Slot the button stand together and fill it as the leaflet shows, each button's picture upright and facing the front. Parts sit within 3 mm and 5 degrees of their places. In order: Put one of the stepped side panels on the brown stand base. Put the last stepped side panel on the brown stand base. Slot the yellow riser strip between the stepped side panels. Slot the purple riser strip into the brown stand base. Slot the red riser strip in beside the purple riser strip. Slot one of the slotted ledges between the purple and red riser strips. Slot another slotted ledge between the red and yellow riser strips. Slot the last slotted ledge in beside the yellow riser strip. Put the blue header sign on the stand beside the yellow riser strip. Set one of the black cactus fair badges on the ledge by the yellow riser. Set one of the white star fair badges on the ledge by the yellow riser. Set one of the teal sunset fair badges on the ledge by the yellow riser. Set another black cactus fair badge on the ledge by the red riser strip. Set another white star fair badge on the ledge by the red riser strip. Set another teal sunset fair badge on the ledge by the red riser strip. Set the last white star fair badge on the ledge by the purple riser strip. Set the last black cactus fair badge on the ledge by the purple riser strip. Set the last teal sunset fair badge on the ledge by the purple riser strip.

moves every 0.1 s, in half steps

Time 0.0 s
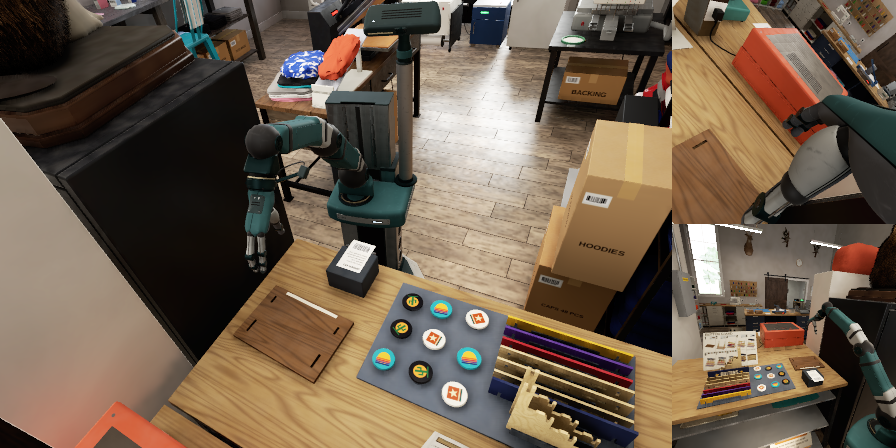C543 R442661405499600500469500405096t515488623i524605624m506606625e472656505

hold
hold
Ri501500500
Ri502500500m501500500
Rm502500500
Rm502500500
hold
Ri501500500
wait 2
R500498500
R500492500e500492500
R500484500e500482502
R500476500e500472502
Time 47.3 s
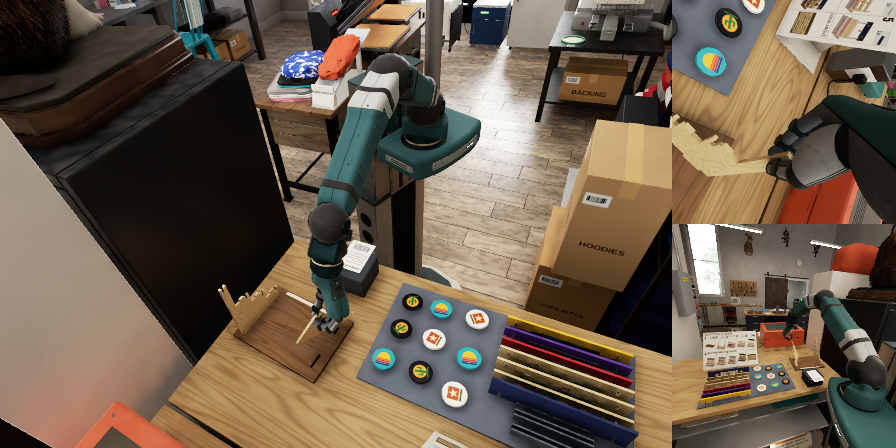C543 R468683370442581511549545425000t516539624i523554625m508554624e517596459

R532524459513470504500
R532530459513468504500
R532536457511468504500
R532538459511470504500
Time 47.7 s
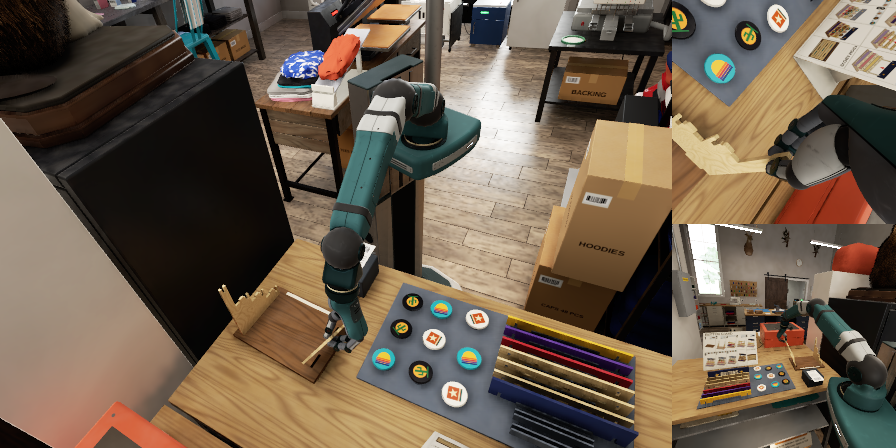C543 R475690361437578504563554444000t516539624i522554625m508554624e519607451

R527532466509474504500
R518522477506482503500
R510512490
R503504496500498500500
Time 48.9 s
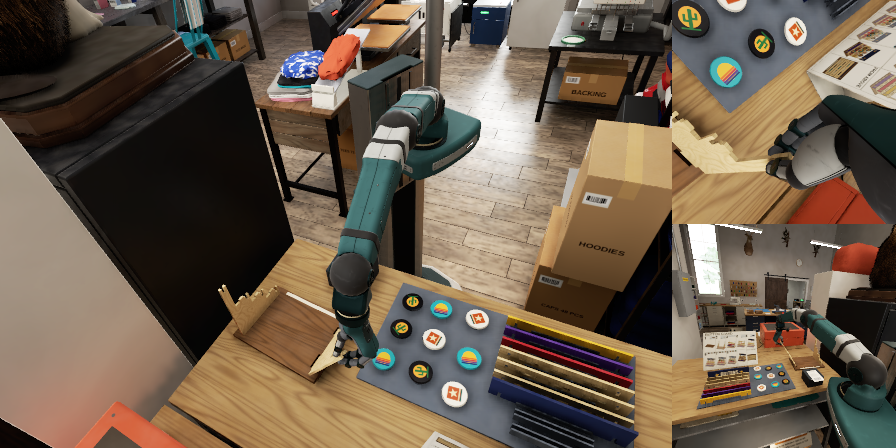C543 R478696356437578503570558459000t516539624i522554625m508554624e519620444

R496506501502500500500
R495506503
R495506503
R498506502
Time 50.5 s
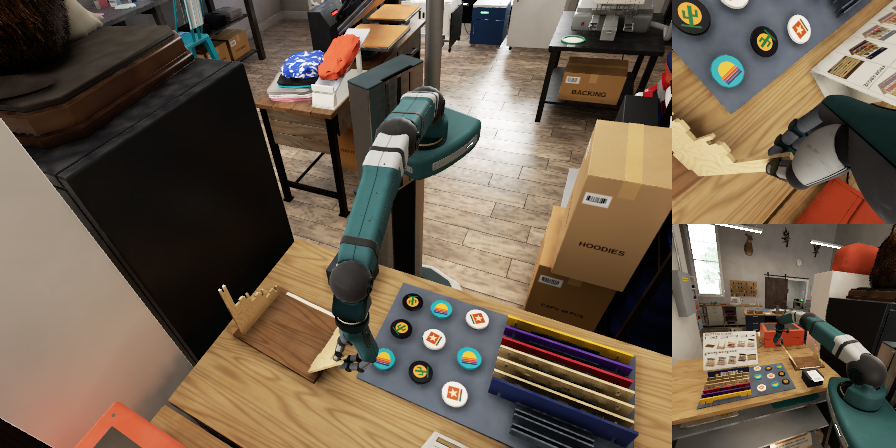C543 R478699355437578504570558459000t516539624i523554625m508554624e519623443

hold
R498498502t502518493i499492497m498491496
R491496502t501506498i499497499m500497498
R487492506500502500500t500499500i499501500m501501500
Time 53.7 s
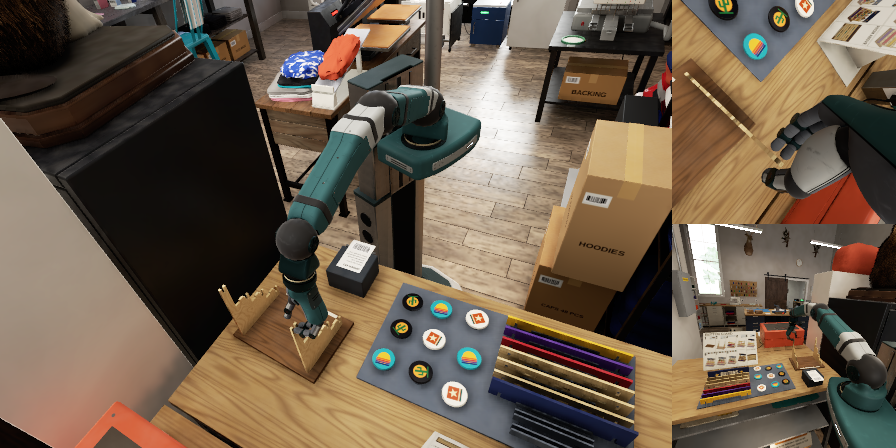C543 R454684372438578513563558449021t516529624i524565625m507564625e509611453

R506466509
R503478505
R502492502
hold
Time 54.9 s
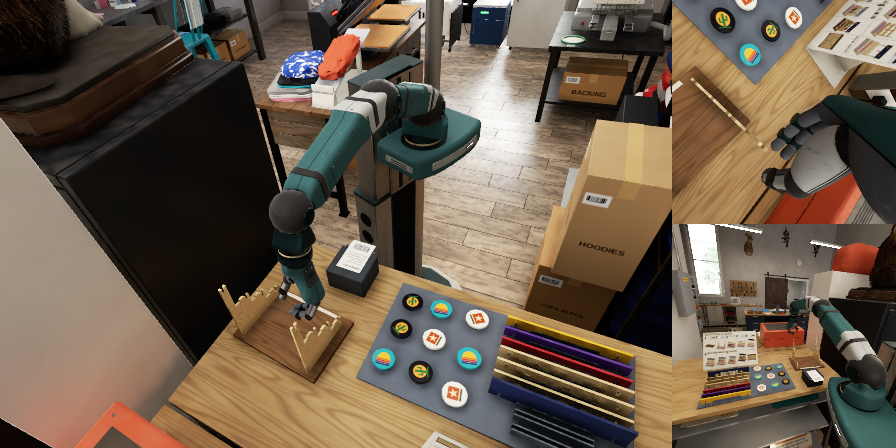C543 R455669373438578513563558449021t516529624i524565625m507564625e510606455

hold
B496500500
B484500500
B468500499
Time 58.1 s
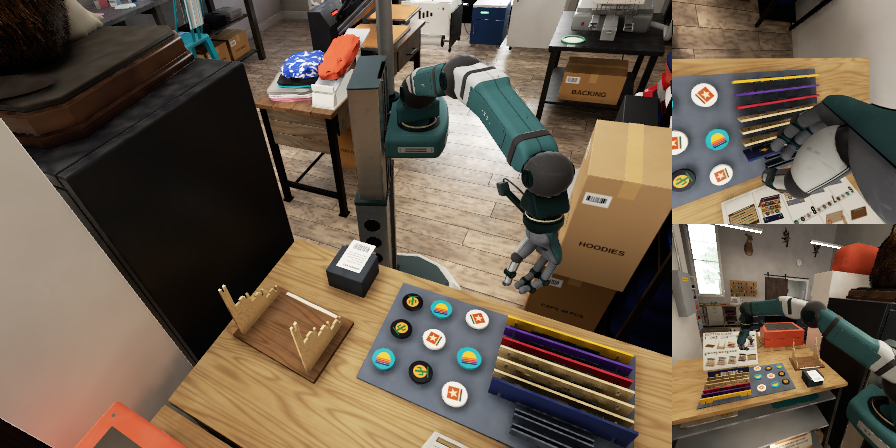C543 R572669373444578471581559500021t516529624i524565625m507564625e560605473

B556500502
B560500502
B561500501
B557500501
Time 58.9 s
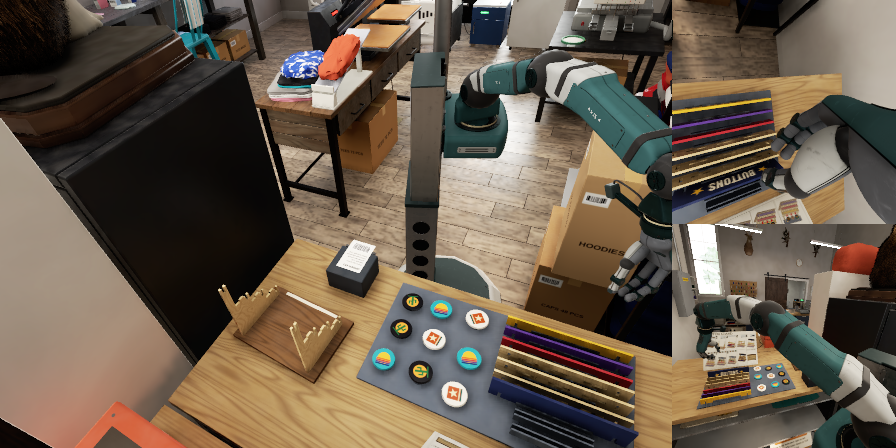C543 R616669365444577471581559501021t516529624i524565625m507564625e604605464

B505500498
B500500490
R498500502500502500500 B499500478
R502502498 B499500467
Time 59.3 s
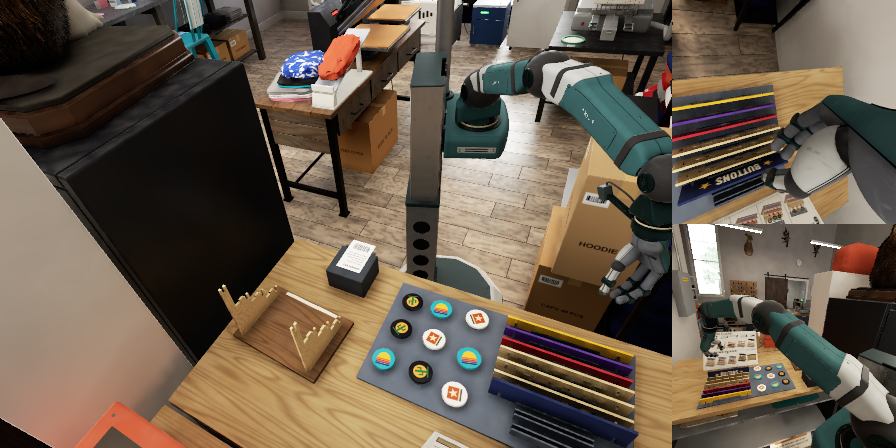C543 R608669364443578473581558497021t516529624i524565625m507564625e603605463

R500500498 B500500458
R496498499 B500500449
R498500502500500500500 B500500441
B500500434
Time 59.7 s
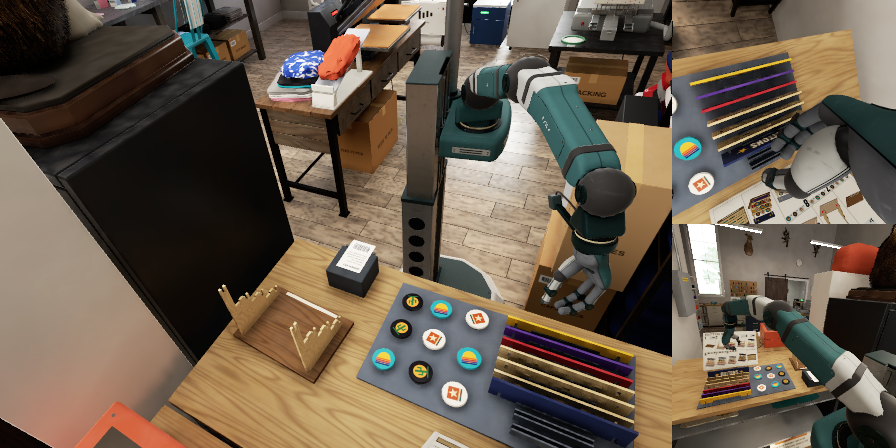C543 R578669361439578483579559484021t516529624i524565625m507564625e591606460

R498498500 B500500429
B500500426
B500500423
R500500500 B500500422
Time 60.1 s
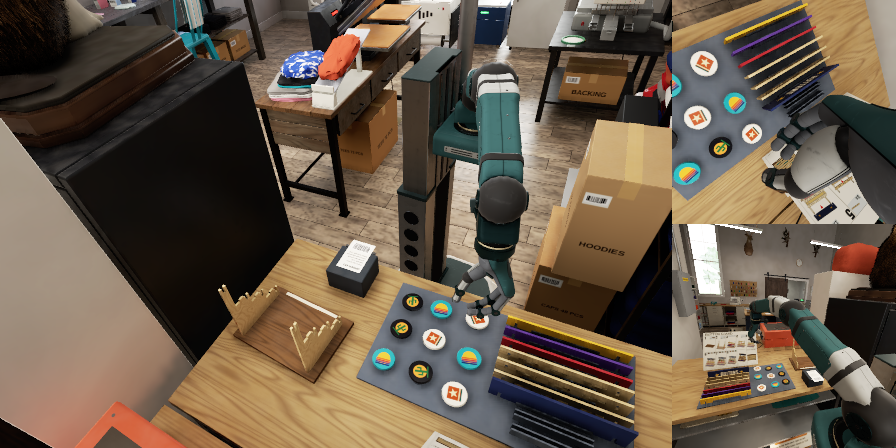C543 R537669365437578498574559466021t516529624i524565625m507564625e573606459

B499500423
B499500426
B500500430
B500500436
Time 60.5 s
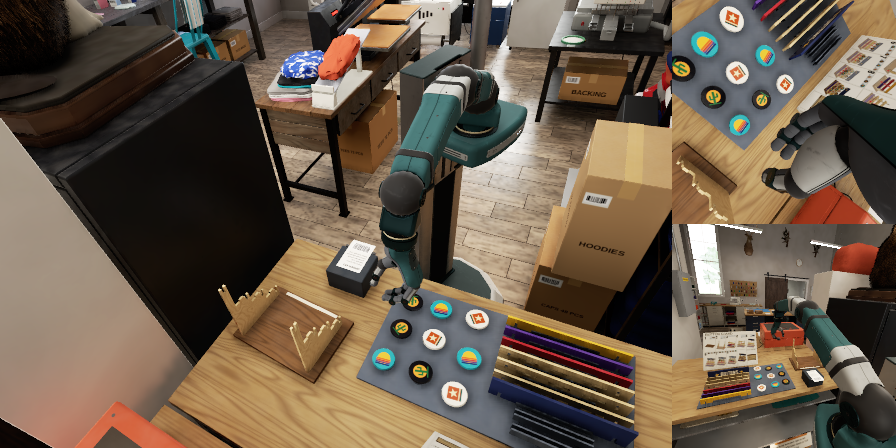C543 R499669379438578512564559451021t516529624i524565625m507564625e554606462

B500500443
R502500500 B500500451
B500500460
B500500470
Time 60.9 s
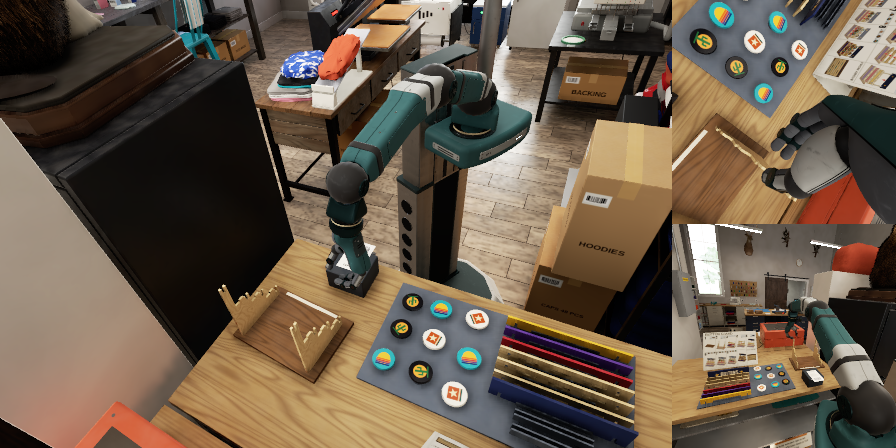C543 R477669391440578520557558442021t516529624i524565625m507564625e543606466

R502500498 B500500481
B500500492
R502500498
hold
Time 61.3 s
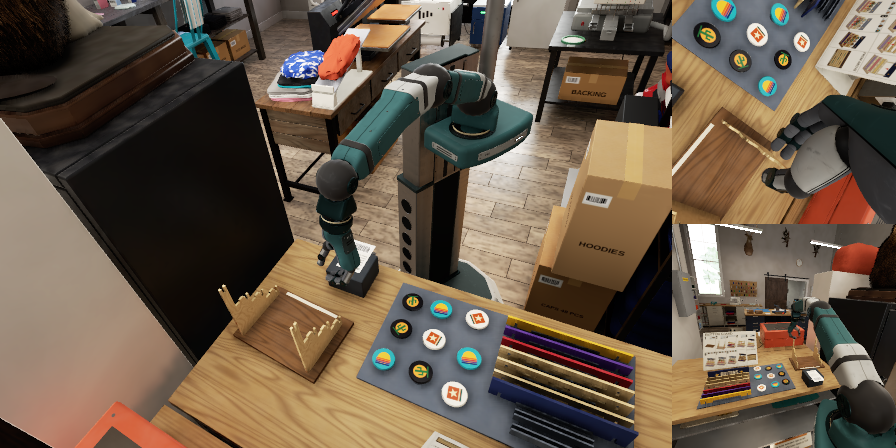C543 R474669394441578522555558441021t516529624i524565625m507564625e540606468

hold
hold
R537510497489512502500t499504500i500496500m499497500
R574522493481524503500t500505499i500498500m499499500
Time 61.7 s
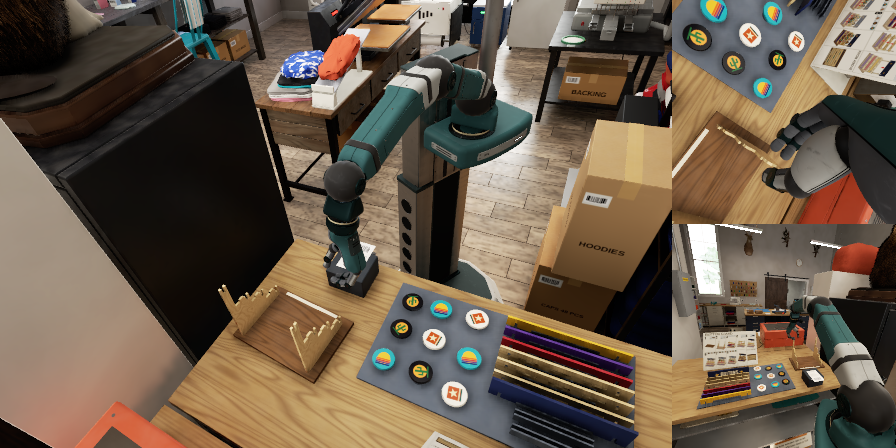C543 R479671393442578521551556434018t515530624i524563625m506563625e542602469

R591522494478528500500t500504500i500497500m500497500
R591524492476526500500t501507498i500497499m500497499
R589526490474526497500t500500501i500498500m500498501
R589526492474526495500t500506498i499496499m500497499
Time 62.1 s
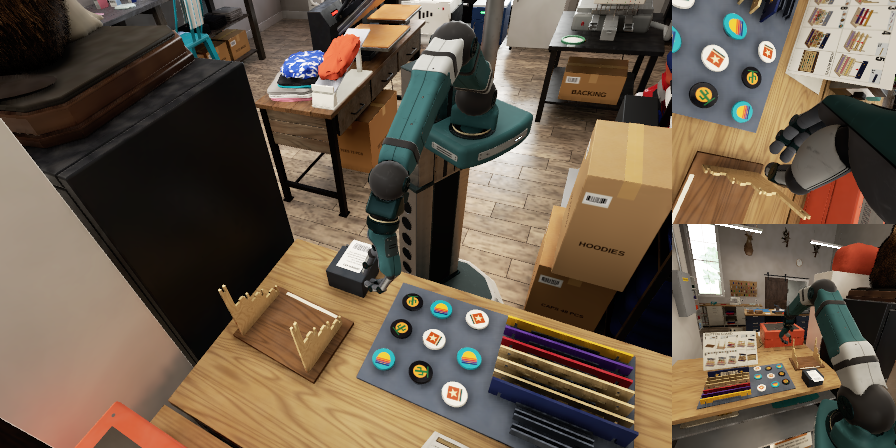C543 R499677391446583517536541416011t516535623i524560625m506561625e553588475

R591524492475524493500t499497501i500500501m500500501
R589524492475522491500t500505499i500498500m500497499
R587526492474522489500t500496502i501502501m500502501
R587526492472520489500m500501501
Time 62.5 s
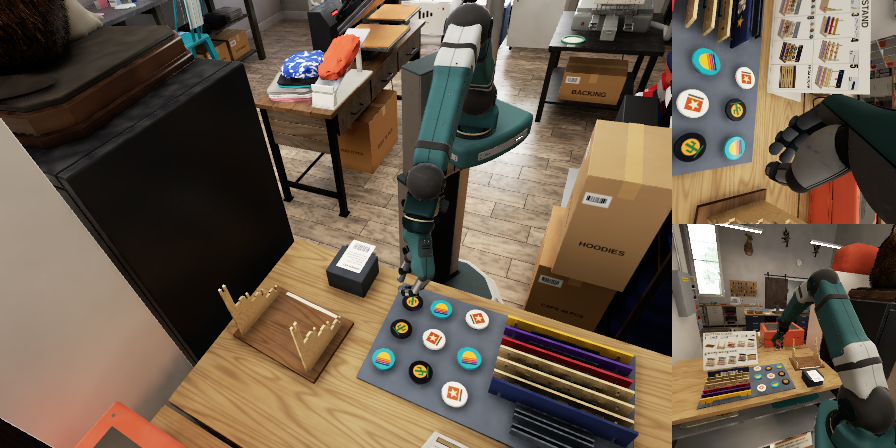C543 R518682389455589509522521405009t515535624i524559625m506560625e562581478

R589524492472520487500m500502501
R589524494474518485500
R585524493475516483500
R583524493473516481500
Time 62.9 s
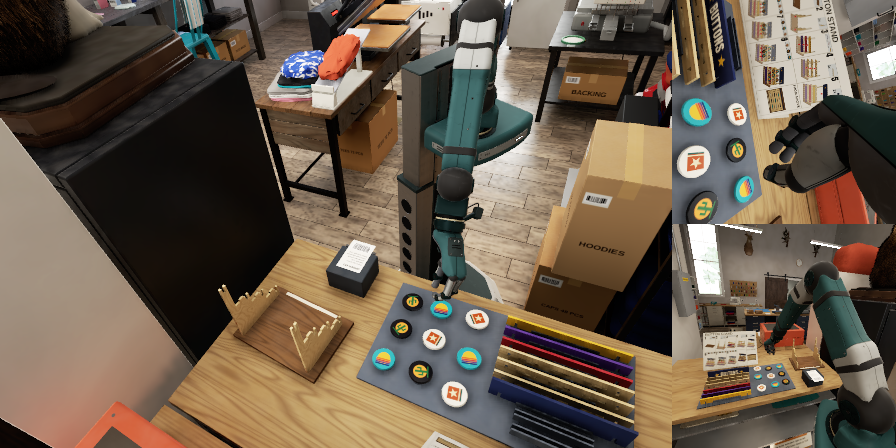C543 R536688388466594496510499400013t515533625i524561626m506561625e568578480

R582524495473516479500
R584524495475514479500
R582526495476512477500
R580526494476510475500
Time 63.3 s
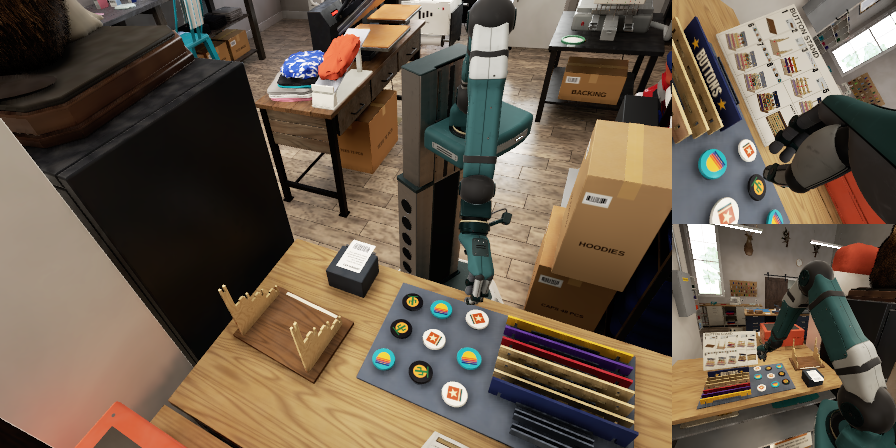C543 R554693386481596480497479402013t515533625i524561626m506561625e573578478

R580524494476510475500
R580526496476508473500
R578526496476508473500
R576528496479506472500
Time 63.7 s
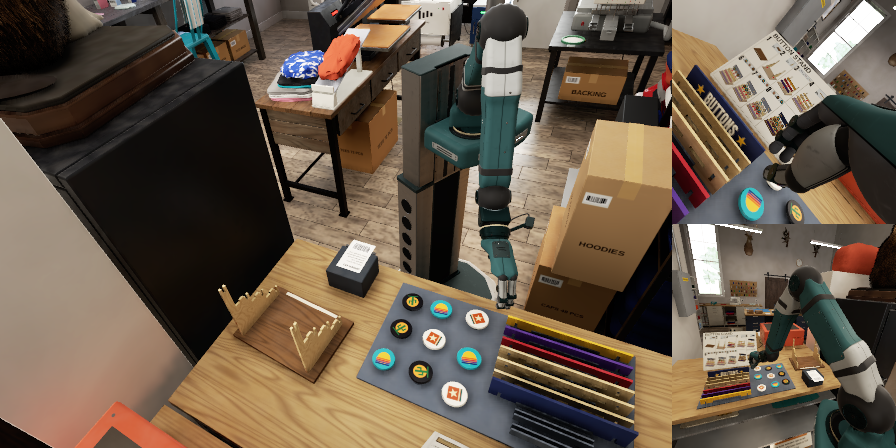C543 R572699384498593463485464408013t515533625i524561626m506561625e578582472

R576536494479504470500
R574544495479504470500
R574550495481502470500
R574552495481502468500
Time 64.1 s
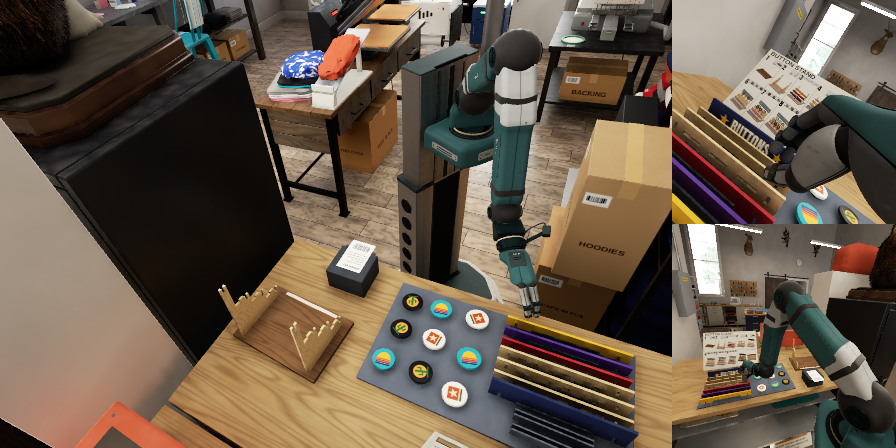C543 R588708383518585450474455415013t515533625i524561626m506561625e583592462

R572552495484500467500
R570554495483500468500
R570554495483498468500
R568550496486498467500
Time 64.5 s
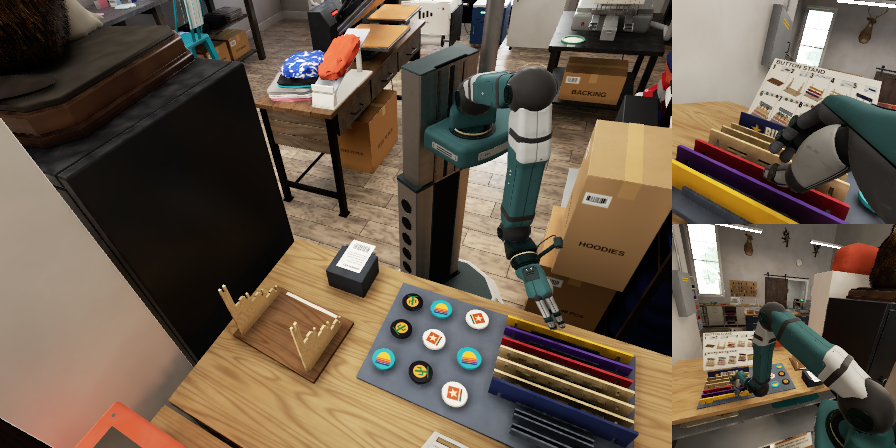C543 R604719381538571441463453420013t515533625i524561626m506561625e590608452

R555540498489498474500
R539528497493498480500
R520516500496498489500
hold
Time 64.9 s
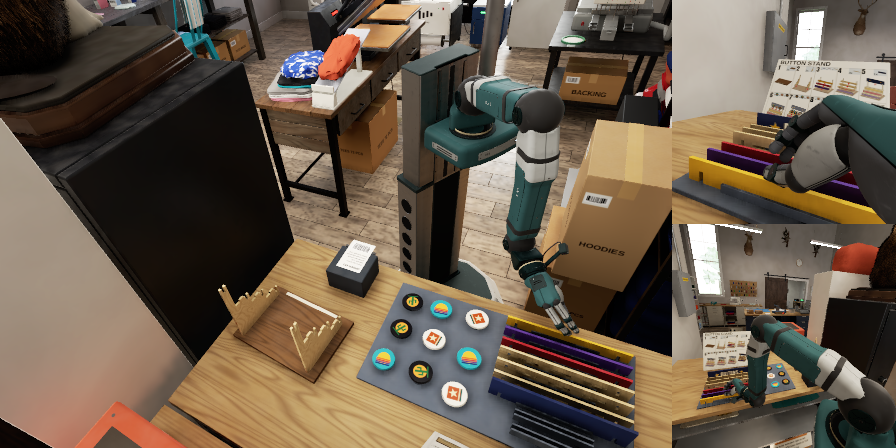C543 R612725381547563438458454422013t515533625i524561626m506561625e595619448

R500500500
hold
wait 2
R500510500
R500522502
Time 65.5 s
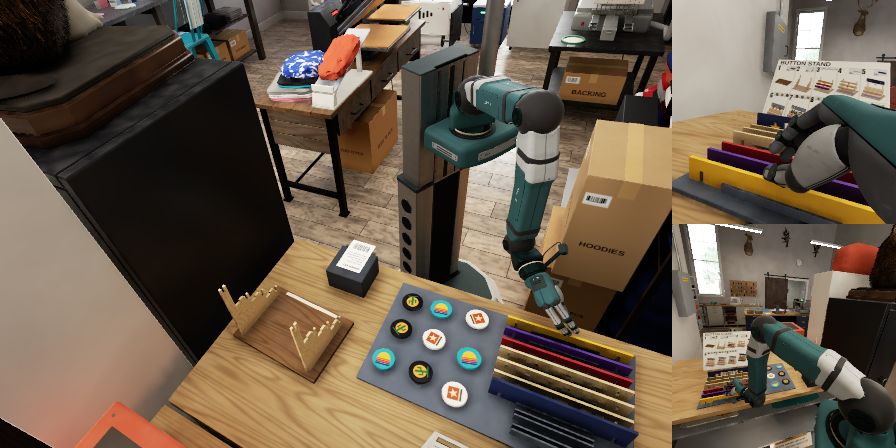C543 R612725381547563438458454422013t515533625i524561626m506561625e595620447

R498524502
R498520500
R500518500
R500520500
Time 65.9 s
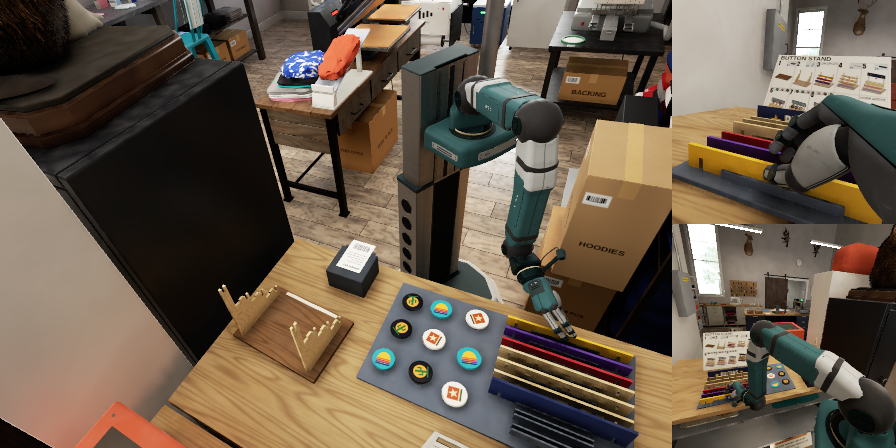C543 R612730381547563438458454422013t515533625i524561626m506561625e595624446

R500518500
R498518502
R498510500
hold
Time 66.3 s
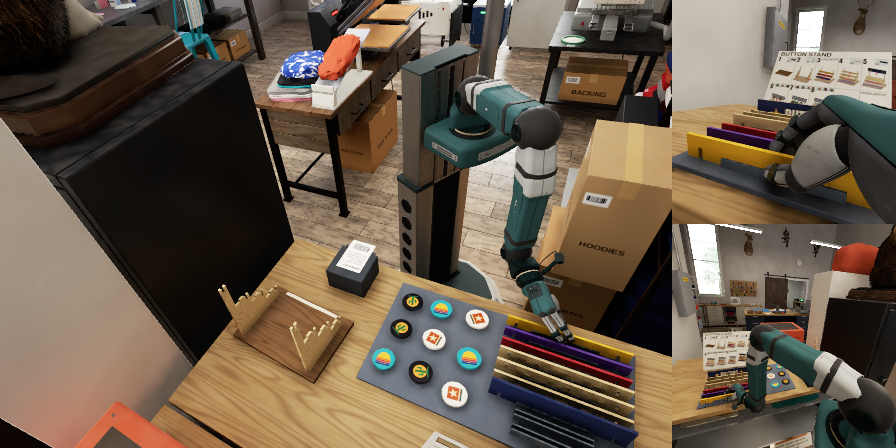C543 R612733381547563438458454422013t515533625i524561626m506561625e595628445

hold
Rt500505500i500495500m500495500
Rt500510497i499495498m500496498
Rt500504500i500496500m500496500
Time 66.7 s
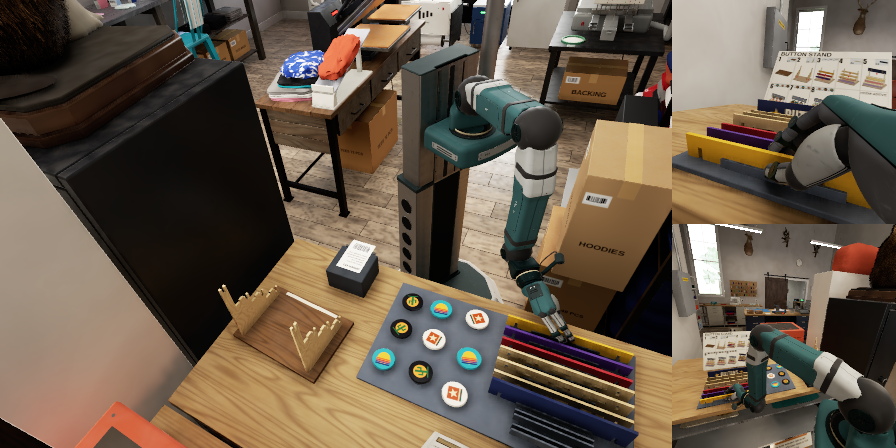C543 R612733381547563438458454422007t516536625i524559626m506558625e595628445

Rt500508497i499495498m500497498
Rt501513495i498492497m500495498
R500500500t501515494
R500498500t501514495
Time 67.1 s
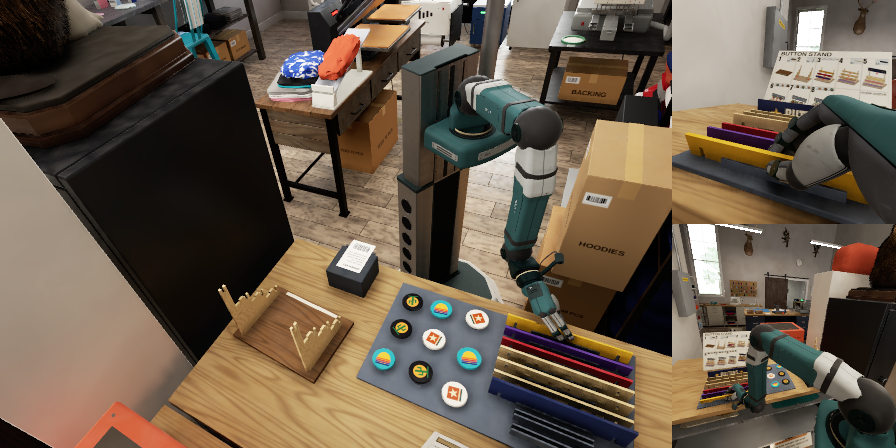C543 R612734381547563438458454422002t515538624i523556625m507555624e595628445

R498490500t501514495i499494498m499496498
R498482498t502515495
R500480498t502514495
R495478503502500502500t502513495
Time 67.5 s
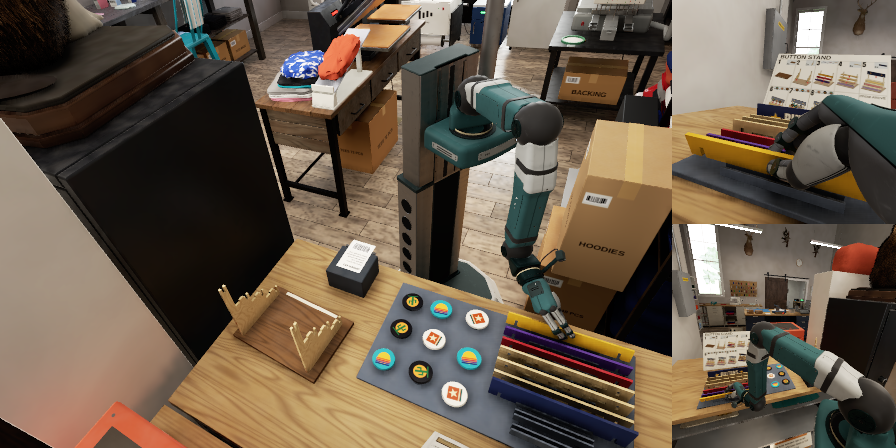C543 R611730381547563438458454422001t515540623i523557625m506555624e595625446

R471468525505504505500t501511496
R449454547509508508500
R439448556510508510500t501510496i499494498m500496498
R435448557510510510500
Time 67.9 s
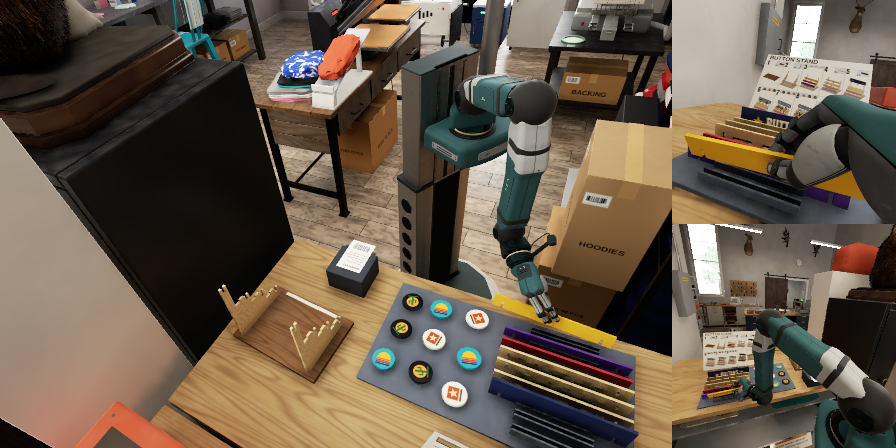C543 R602722389540569440457456421002t515539623i523557625m506555624e590612450

R433450557512510510500
R431450554512512510500
R425456551513512508500t501511496
R421464544515514509500m500495498
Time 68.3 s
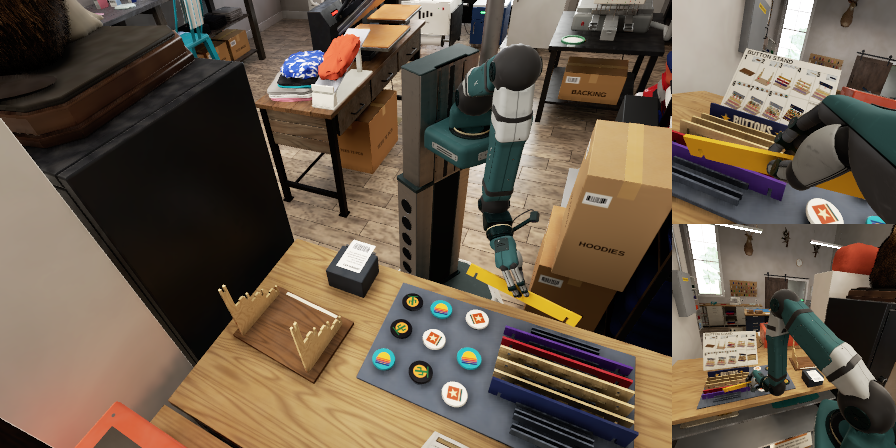C543 R586711401530577443453460421002t515539623i523556625m506555624e582596459

R413474533517516509500t501512496
R404484523517518509500
R399490516517518509500
R398492514517518507500
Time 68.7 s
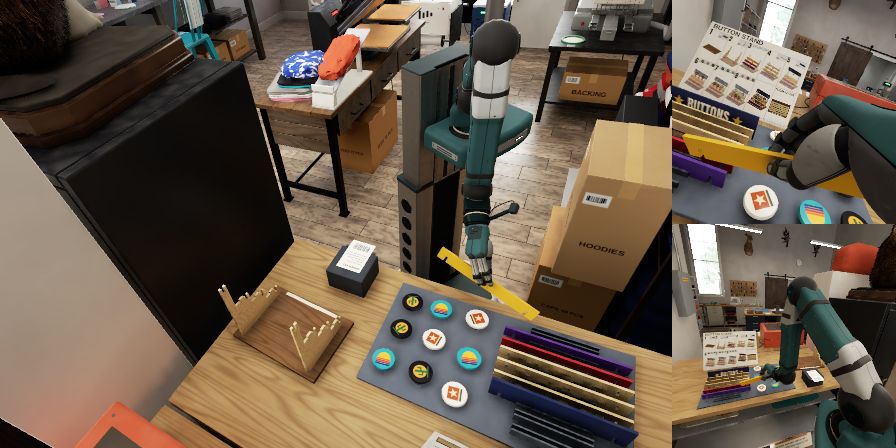C543 R566708407518585450445466423002t515539623i523556625m506555624e572587468

R398492514517518507500t501510497
R396494513517516507500i499495499
R396494513517516505500t501509497m499496498
R396494515518516503500i500496499
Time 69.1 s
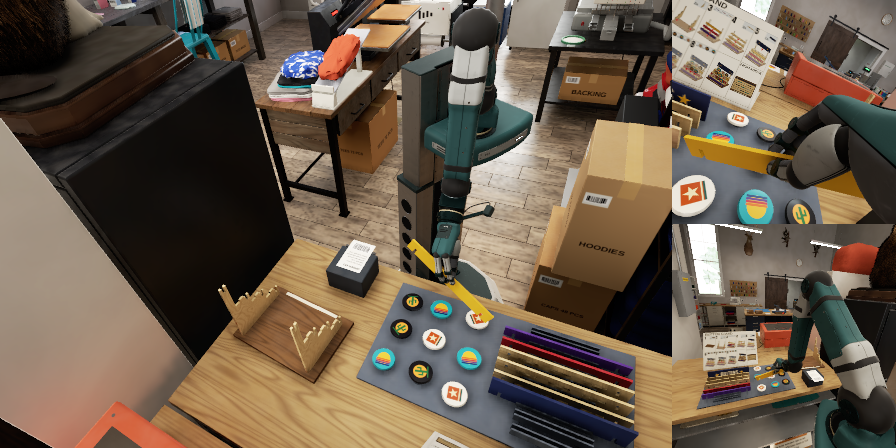C543 R544707410508591460437474427002t515539624i523556625m506555624e564582476

R394494515518516503500t501507498i500497499m500497499
R394494513518514503500t501506498
R396494513518512501500t501505498i499498499m500498499
R396494515518512501500t501505498
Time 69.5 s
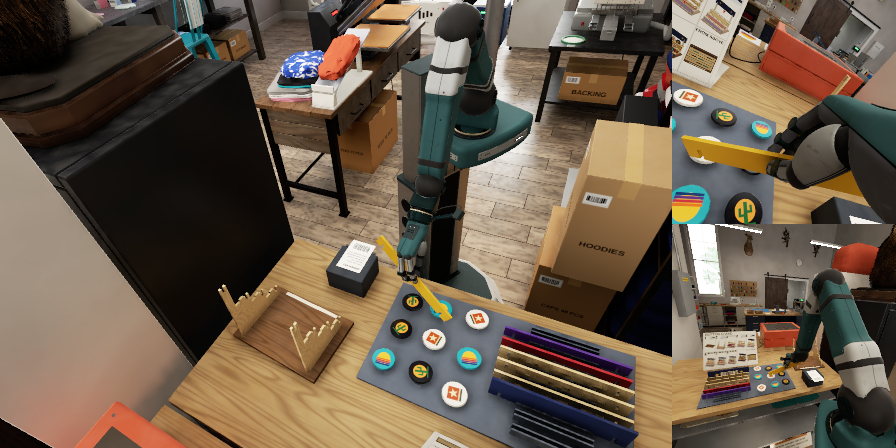C543 R522706413504596472430483431002t515538624i524556625m506556624e557581481

R396494515516512501500t501504499i500499500
R396494515516510499500t501505498i500498499
R394494515516508499500t501508497i500496498m500497498
R394494515516508499500
